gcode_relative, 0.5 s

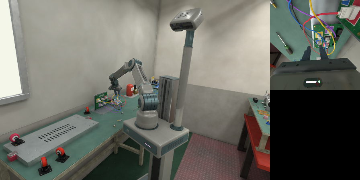R -146 -655 134, -37 -17 -91, 40 -92 1, 30. Base. Camera 768 678 658, -63 -73 -28, -77 64 6

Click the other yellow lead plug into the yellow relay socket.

G91 G1 X-16.5 Y27.2 Z23.9 A-6.1 B6.9 C27.3 S29.6
